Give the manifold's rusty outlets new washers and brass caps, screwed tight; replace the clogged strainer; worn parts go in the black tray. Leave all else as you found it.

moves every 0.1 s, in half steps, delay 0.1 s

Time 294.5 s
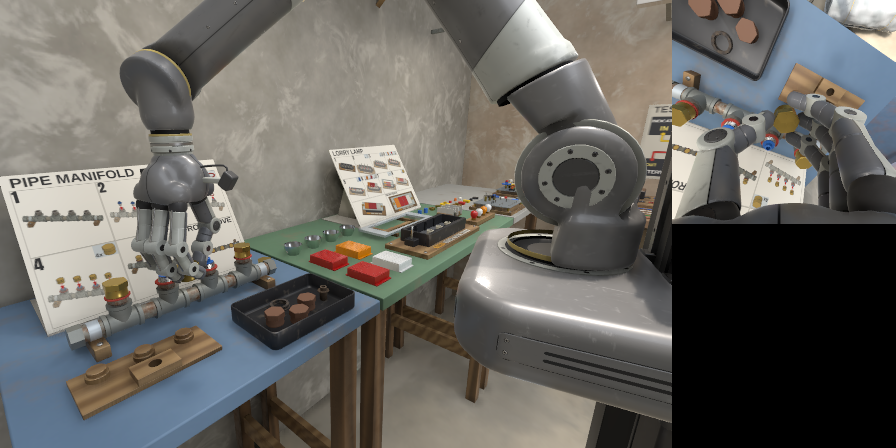C516 R435549387501600500476500403028t500476675i530512676m500527679r470514676e522430386

R436494550498400501500e473574607
R447500540499400503500e477582601
R457506529501406502500e479578581
R473512518501418502500e484558553
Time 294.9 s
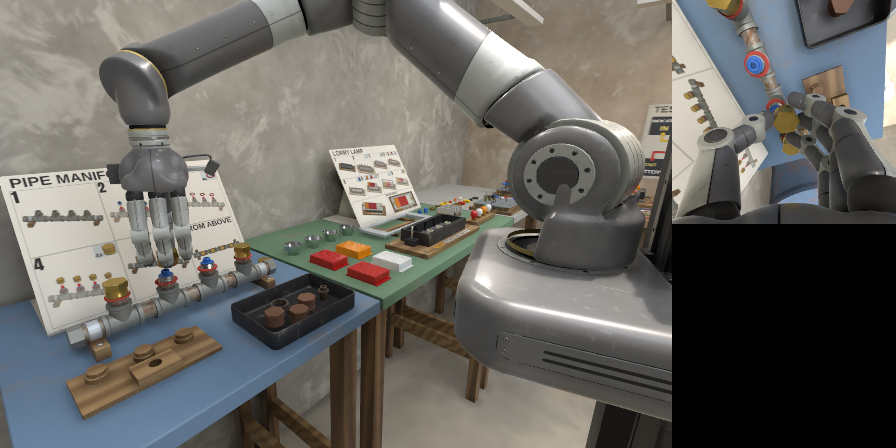C516 R422548398500600500549499413028t500476675i530512676m500527679r470514676e516446408

R488516507501438502500e492536530
R497510502501468502500e497516511
hold
Rt500509498m500483495r500499500
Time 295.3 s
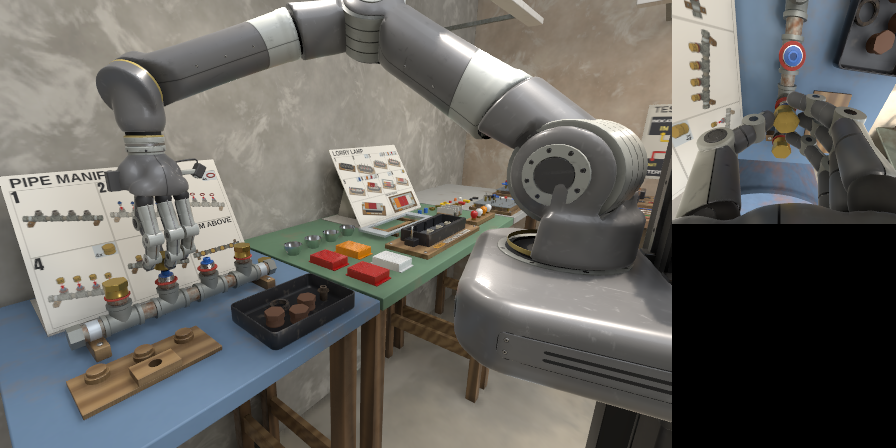C516 R420551400500600500577500437028t500476675i530512676m500527679r470514676e514455416

hold
R502502499
R502508499
R503516501
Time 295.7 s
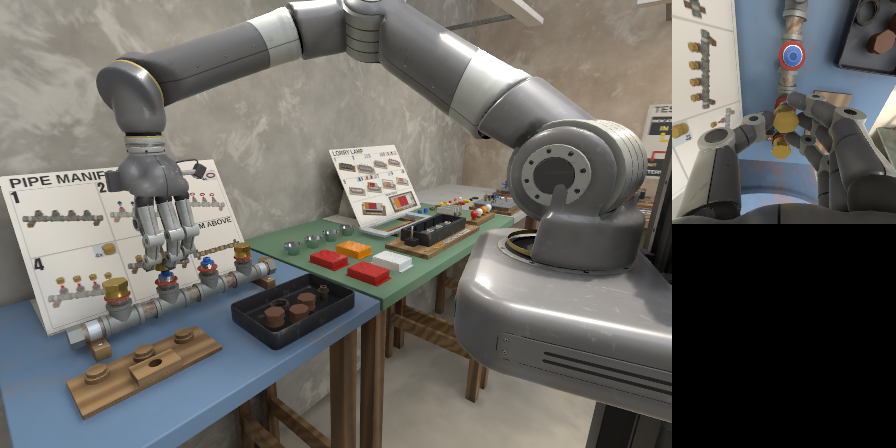C516 R420551399500600500577500437028t500475675i530512676m500527679r470513676e514455416

R503518501
R502516499
hold
Rt500510497i500499500m500482494
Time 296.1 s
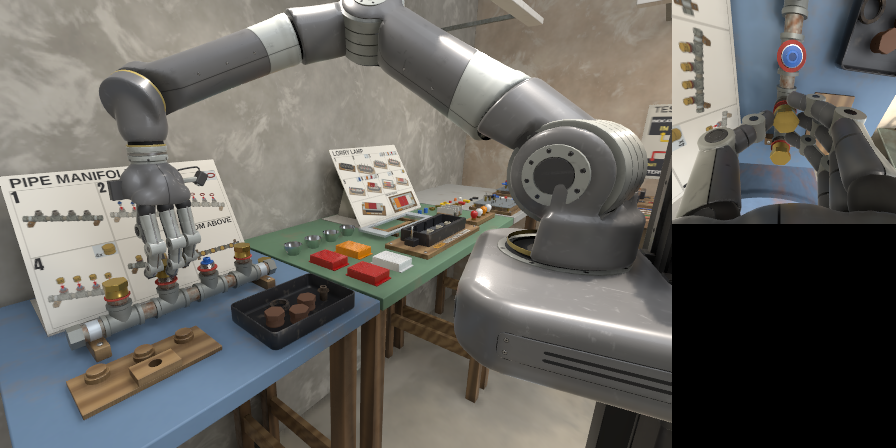C516 R420554399500600500577500436028t500475676i530512676m500526679r470513676e513456417

R501502502
hold
R501502502500514500500e498492492
R502502499500554500500e493466460
R502502499500592500500e489446428
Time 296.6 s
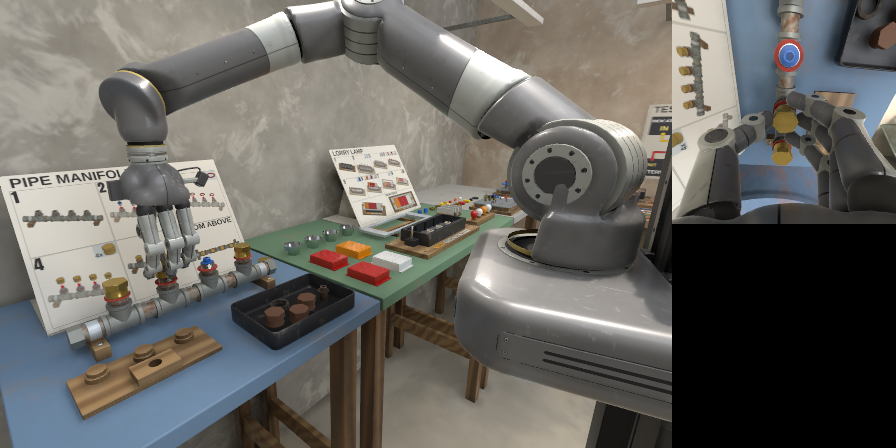C516 R420554399500600500571500429028t500475676i530511676m500526679r470513676e513456416

R502502499500606500500e487448416
R500502500500606500500
R500500500500604500500e492480458
R500502500500604500500
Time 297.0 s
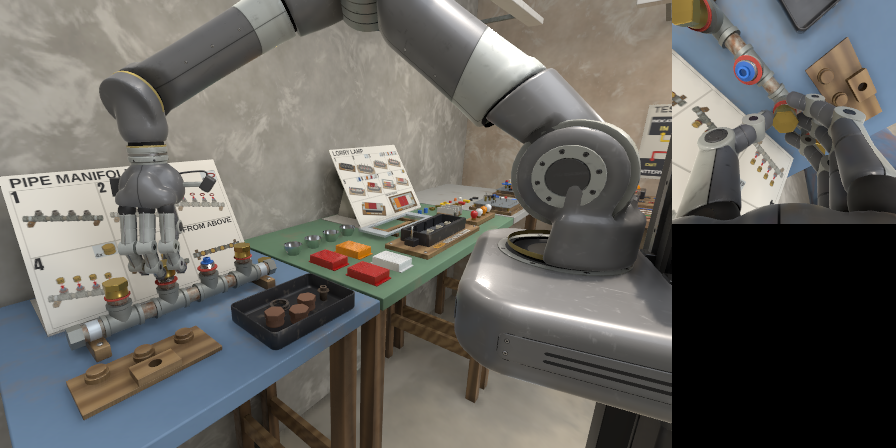C516 R421554399500600499490499401028t500475676i530511676m500526679r470513676e510445400

R498502501503604501500
R498500501502602499500
R498500501500602500500
R498502501500604500500
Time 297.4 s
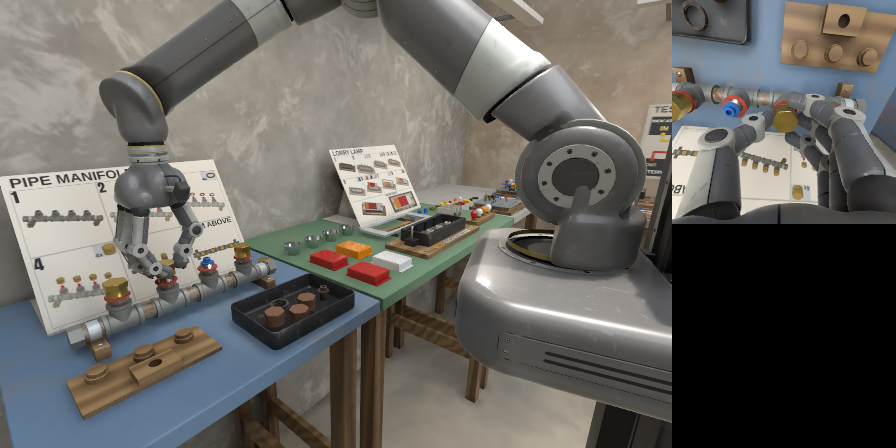C516 R421555399500600500422500438028t500475676i530511676m500526679r470513676e509443393

R498500501500602500500
R498500501502602499500
R498502501502604499500
R498502501501604502500
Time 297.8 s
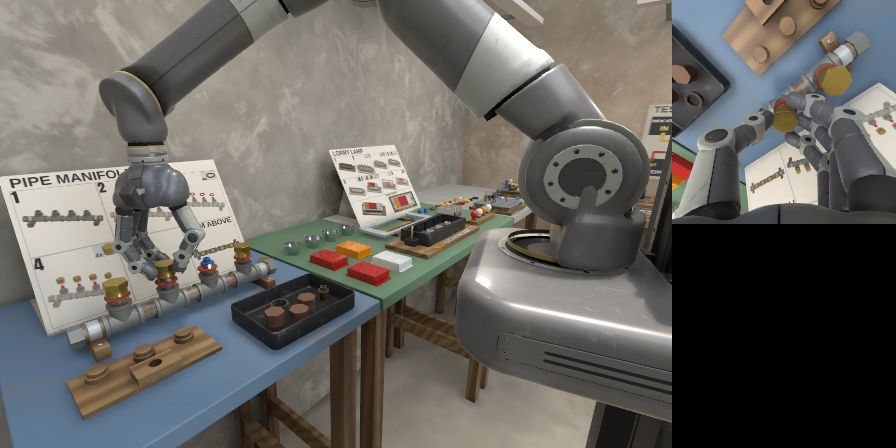C516 R421555399501600500401501512028t500474676i530511676m500526679r470513676e508441387

R498500501501604502500
R499500503500606500500e493498479
R499502503500608500500
R499502503500610500500
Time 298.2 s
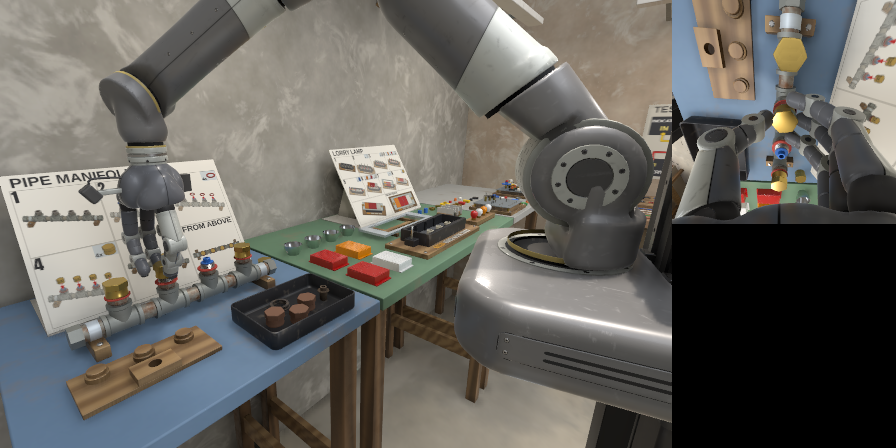C516 R420555398500600500440500580028t500474676i530511676m500525678r470513676e507440382

R499500503502608499500
R501500502502608499500
R501500502500608500500
R501500502500608500500
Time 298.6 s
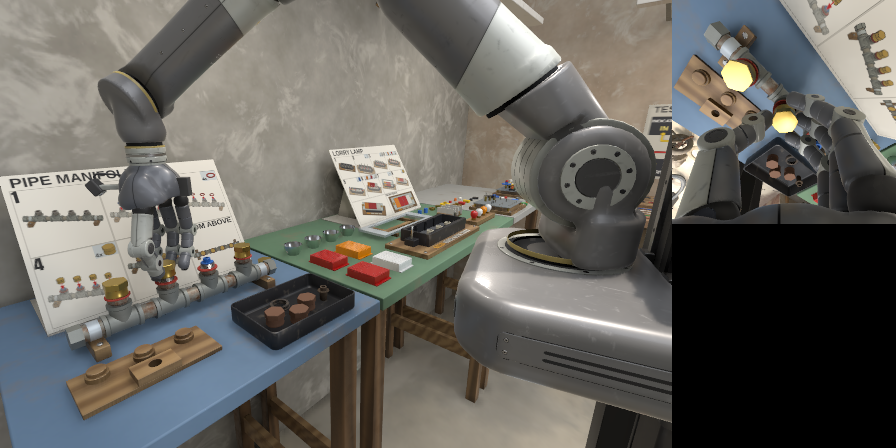C516 R420555399500600500509500600028t500474676i530511676m500525678r470513676e505440376

R501502502500608500500
R503502501500608500500
R503500501500608500500
R503500501500608500500m500485496e492504474
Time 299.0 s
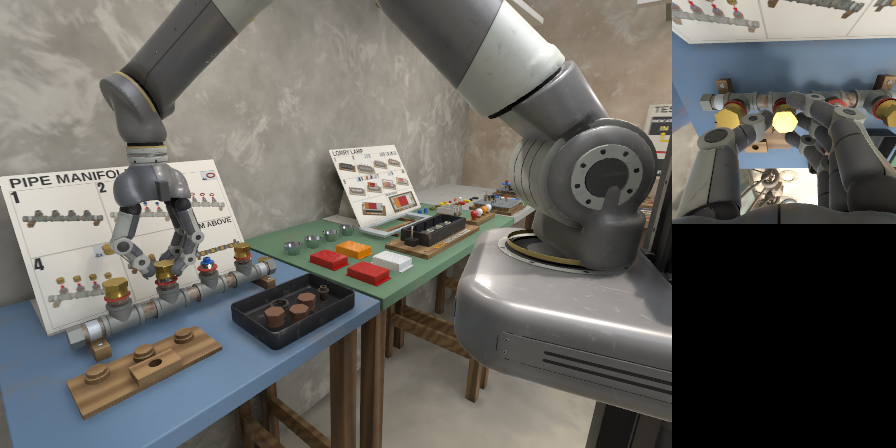C516 R420555399500600500585501552028t500474676i530511676m500525678r470513676e503441368

R503502501499580498500t500506498m500493498
R503502501499538498500t500499500m500501500
R502500499502506499500t500499500i500502500m500502500r500502500
R502500499502492499500t500497500i500503500m500503500r500503500
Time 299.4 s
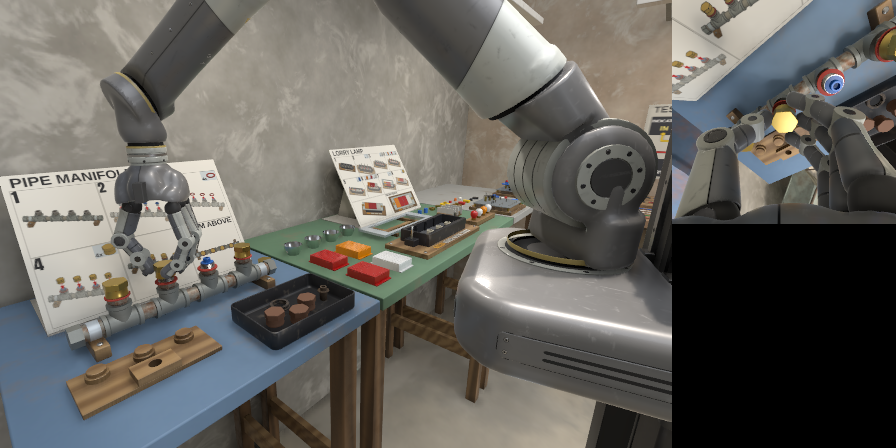C516 R420555399500600500599500517031t500473676i530511676m500526679r470513676e502442366

R502502499500462500500t500497500i500505500m500504500r500505500
R500502500500422500500t500492500i500515501m500508500r500514501
R500498500500398500500t500491500i500517502m500506500r500516502
R500498500500394500500t500495500i500515502m500503500r500514502
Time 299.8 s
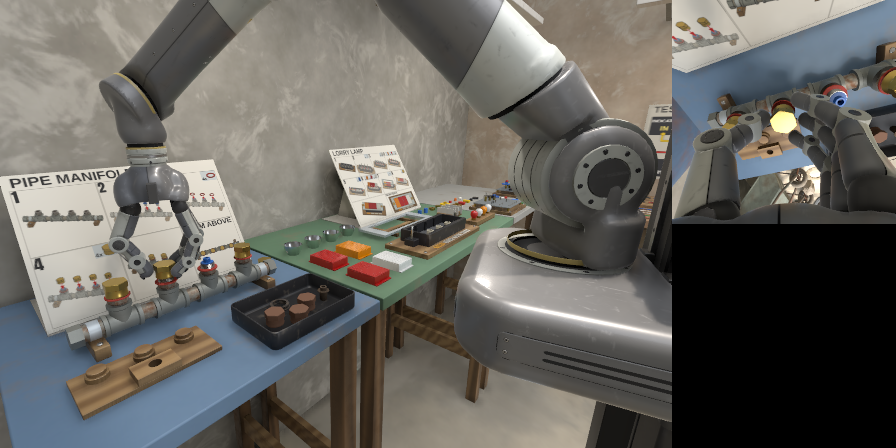C516 R420555399500600500584500555041t500468676i530520676m500532679r470521676e503441368

R500500500498392501500i500509501m500500499
R500500500498392501500
R500500500500394500500r500502500
R500500500500394500500
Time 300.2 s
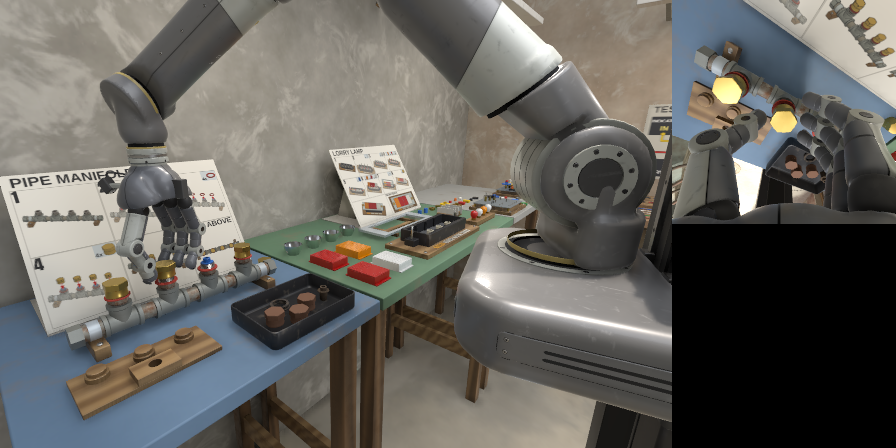C516 R420555399500600500516500599046t500464676i530532678m500533678r470532678e505440374

R500498500500392500500
R501498502500392500500
R500500500500392500500
R500500500499394498500e506506535
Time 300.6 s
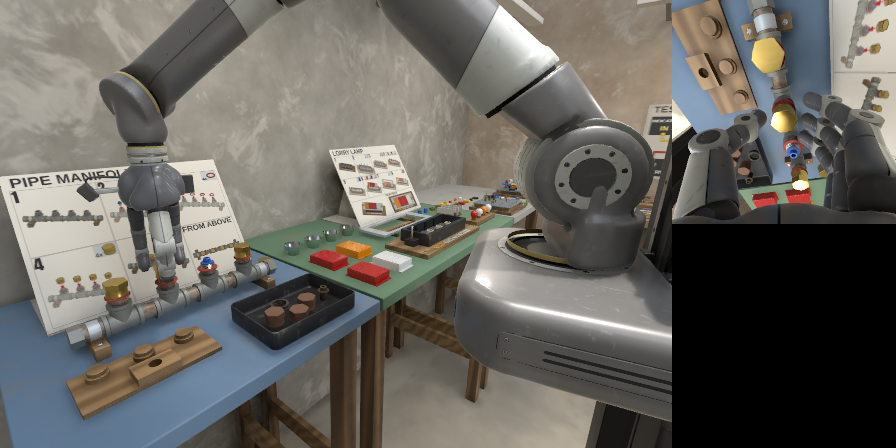C516 R420555399500600500430500572046t500464676i530533678m500533678r470533678e507440382

R500500500499394498500
R501500502500394500500
R502500499500392500500
R500500500500394500500
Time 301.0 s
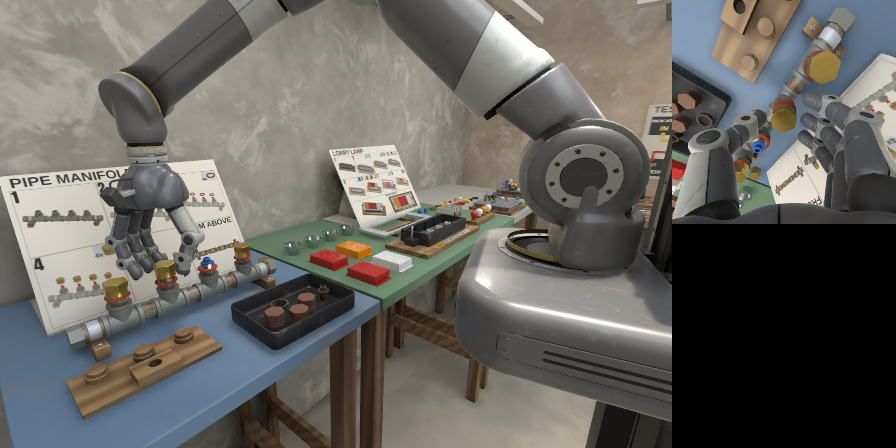C516 R420555399500600500400500498046t500464676i530533678m500533678r470533678e508441389

R500502500500398500500
R500500500500398500500
R500500500499398498500
R500500500499398498500
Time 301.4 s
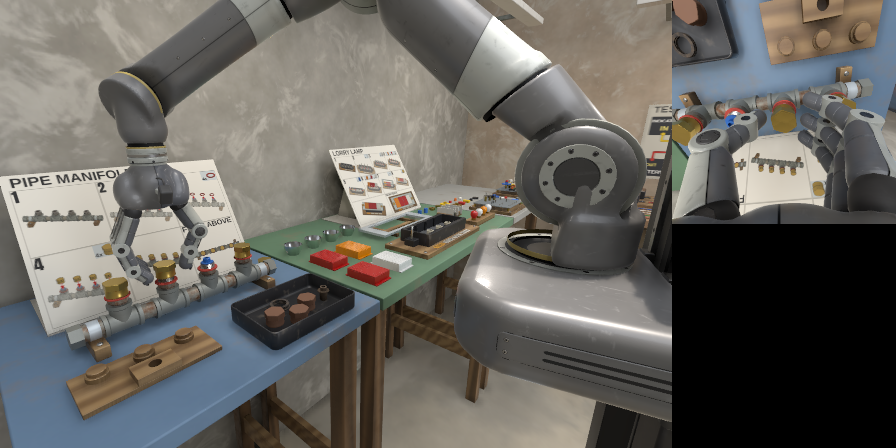C516 R420555399500600500431500427046t500464676i530533678m500533678r470533678e509443394

R500500500500398500500
R500500500500398500500
R500500500500398500500
R499500503500398500500t500506499i500495500m500495500r500495500
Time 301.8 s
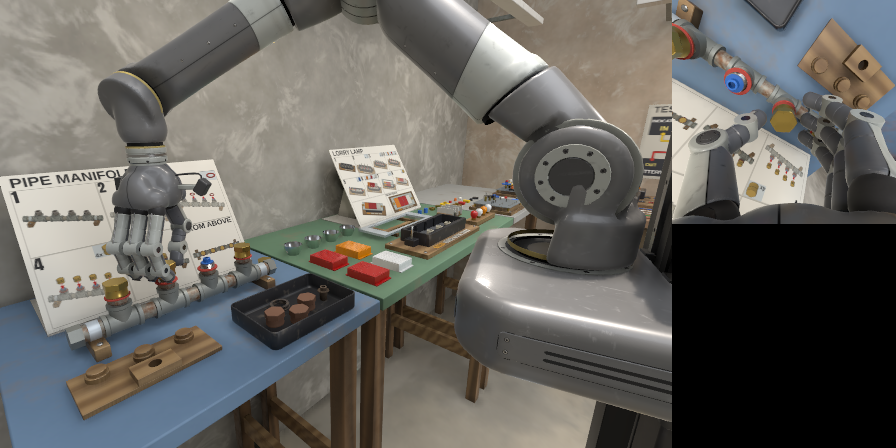C516 R420555399500600500493500400046t500464676i530533678m500533678r470533678e510444398

R501500502500398500500e505514529
R500500500500402500500r500495500
R500500500500438500500t500505500i500496500m500496500r500495500
R500500500500478500500t500504500i500496500m500496500r500495500
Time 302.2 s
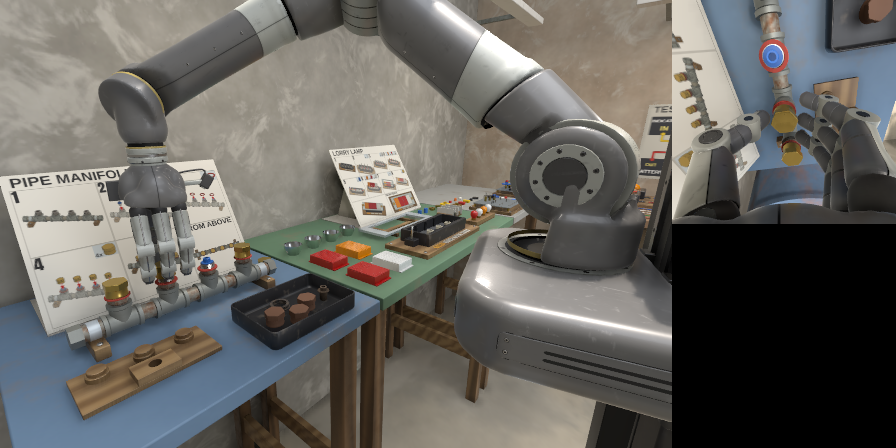C516 R420555399500600500564500423036t500469676i530528678m500528678r470527678e511447404

Rt500504500i500496500m500496500
R500500500t500501500i500501500m500499500r500500499
R500500500500506500500t500505498i500499499m500498499r500498499
R500498500500540500500t500513495i500495498m500493498r500495498
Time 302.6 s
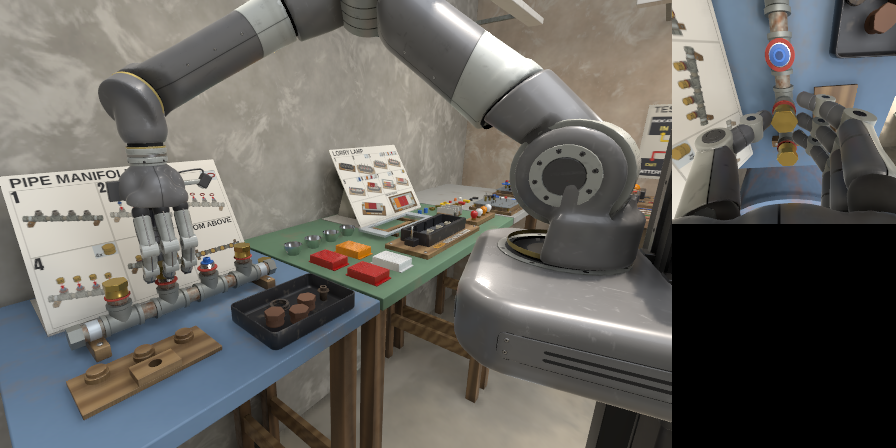C516 R420555399500600500565500424032t500472676i530525678m500527678r470524678e511447404

R500498500500580500500t500521492i500490497m500489496r500490497
R502496499500600500500t500524491i500489497m500486496r500489497
R501496497500604500500t500521492r500493498
R502496495500604500500t500519493i500495499m500483495r500495499
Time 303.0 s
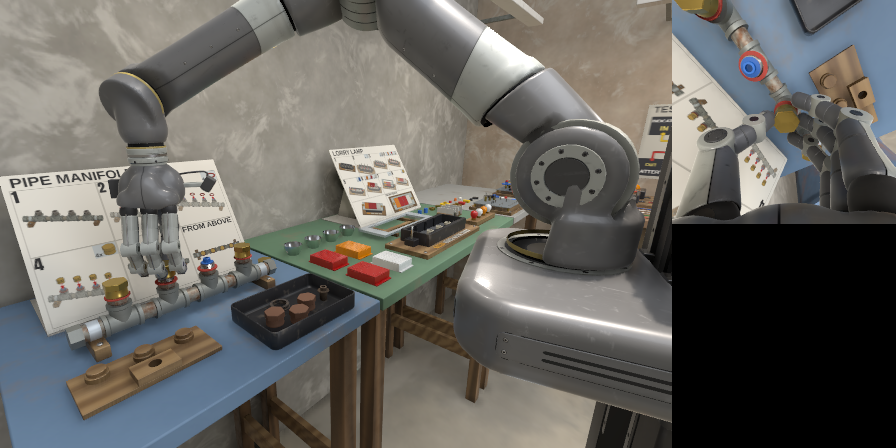C516 R420555400500600500500500400028t500477674i530515675m500528678r470514674e510445400

R501496493500604500500t500514495i500499500m500485496r500499500
R499496494500602500500t500509498i500503502m500488498r500503502
R497496495501602502500t500506498i500505502m500490498r500505502
R497498495501604502500t500503499i500506502m500492498r500506502
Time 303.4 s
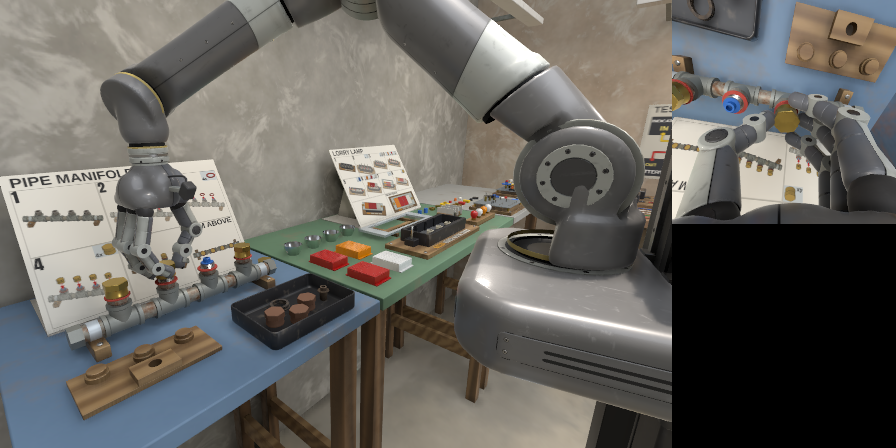C516 R421555399500600500436500423029t500476675i530515675m500528678r470514675e510443396

R496498498500604500500t500502499i500505501m500494498r500505501e494494478
R497498499500602500500t500501500i500505502m500495499r500505502
R497498499500604500500t500503499i500503501m500495499
R499498498500604500500t500506498i500501500m500494498r500501500
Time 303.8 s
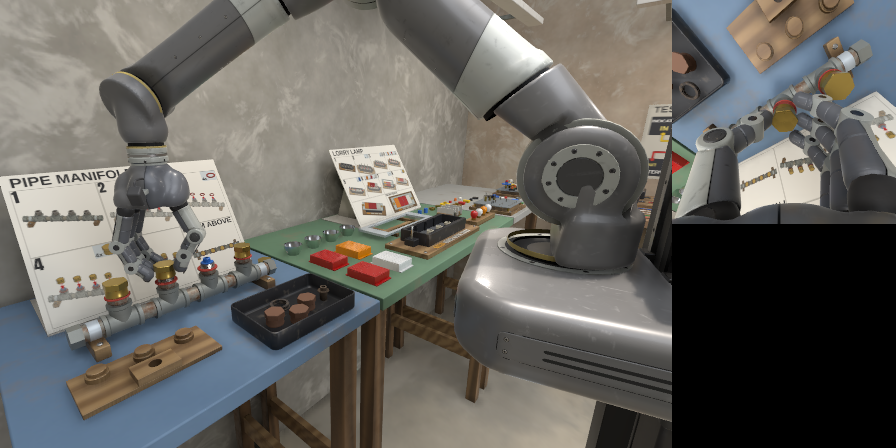C516 R420555399500600500400500491030t500473676i530521677m500526678r470520677e509442390

R500500500500604500500t500507498i500499500r500499500
R500500500500602500500
R500500500500604500500t500507498m500493499r500499500
R498498501502606499500t500507498i500499500
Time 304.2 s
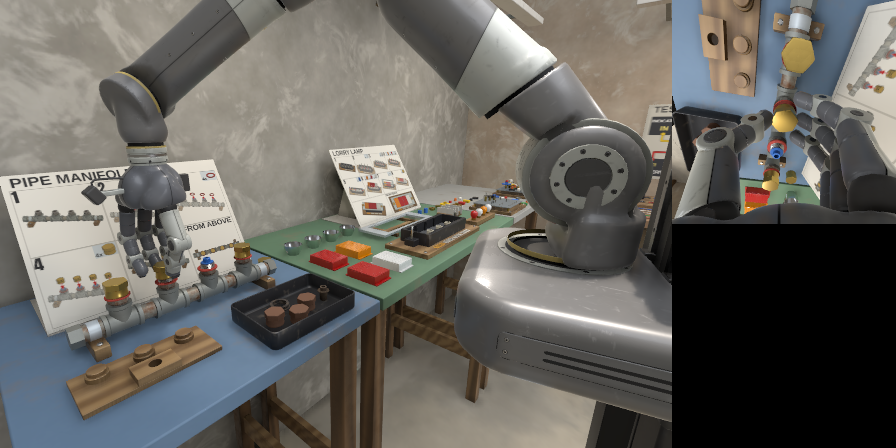C516 R420555399500600499431500573030t500474676i530521677m500526678r470520677e507440382

R499498503502608499500t500506499m500493499
R501500502500608500500t500505499i500501500m500495499e494498478
R501500502501608502500t500503499m500496499r500501500
R501500502500608500500i500502500r500502500
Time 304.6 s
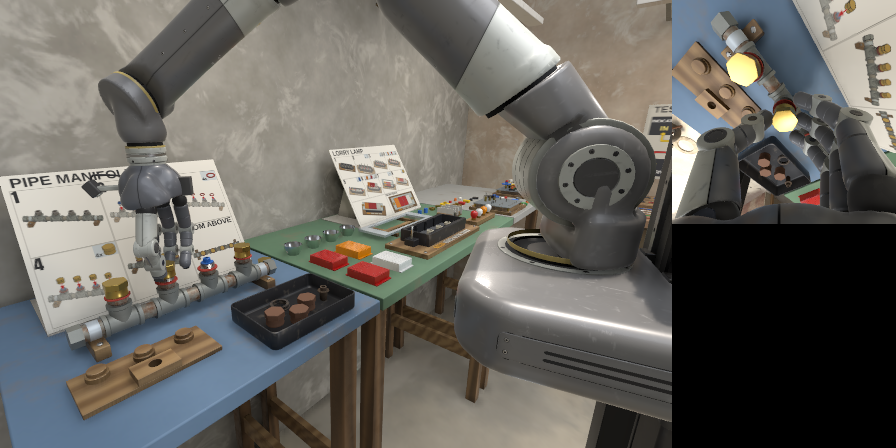C516 R420555399500600500497500600030t500473676i530521677m500526679r470520677e505440378

R501500502500608500500t500502499
R501500502500608500500
R501500502502608499500t500504499
R500500500502608499500t500508498i500499500m500495498r500498500
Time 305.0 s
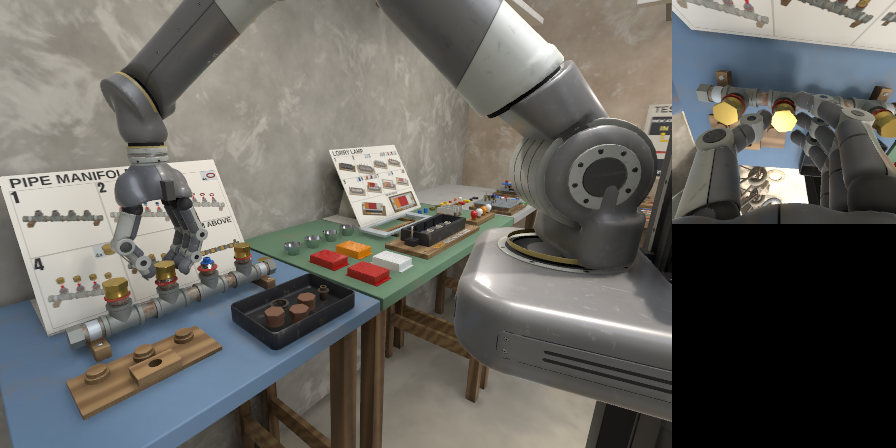C516 R420555399500600500572500570031t500472676i530522677m500526679r470522677e504440371

R500500500500600500500t500507498i500498500m500496499
R500500500500564500500t500502500i500499500m500498500r500499500
Rt500498500i500501500m500501500r500502500
R503500501500498500500t500496500i500504500m500502500r500504500
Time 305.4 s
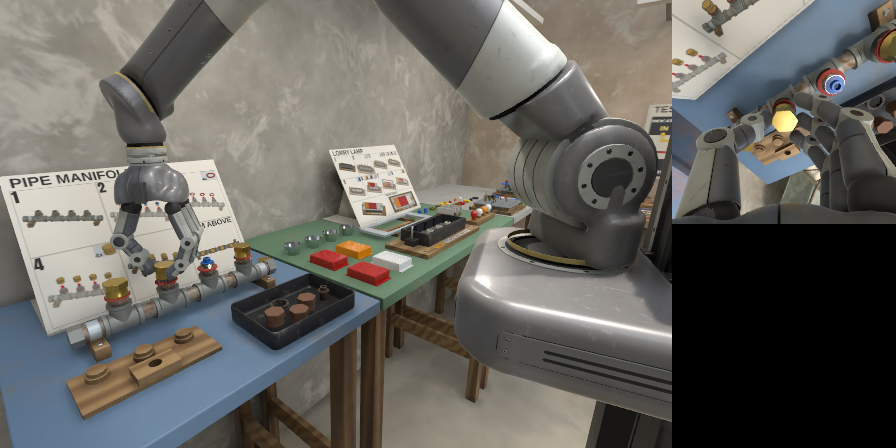C516 R420555399500600500598500517031t500473676i530521677m500527679r470520677e502442365

R503500501500484500500t500495500i500505500m500503500r500505500
R500500500500448500500t500495500i500506500m500504500r500506500
R500500500500410500500t500494500i500508501m500506500r500509501e510496534
R500500500500394500500t500496500i500507501
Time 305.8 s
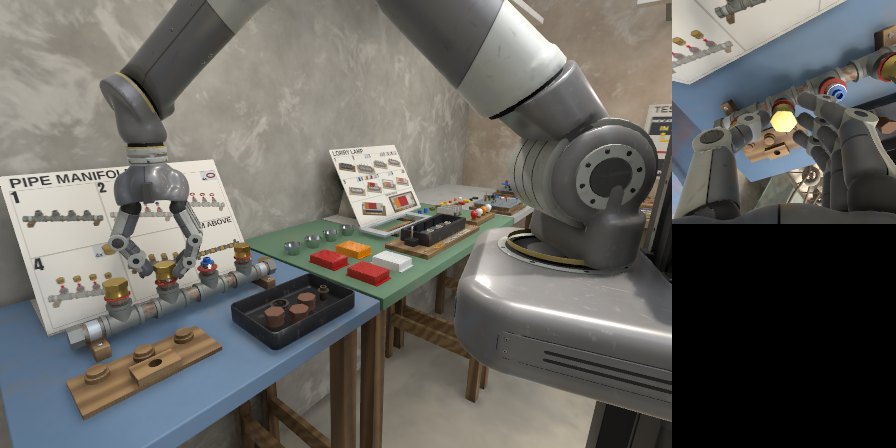C516 R420555399500600500585500553041t500467676i530527678m500531679r470527678e503441369

R501498502500392500500m500502499
R499498498500392500500i500503500r500503500
R499500498498392501500
R500500500498394501500
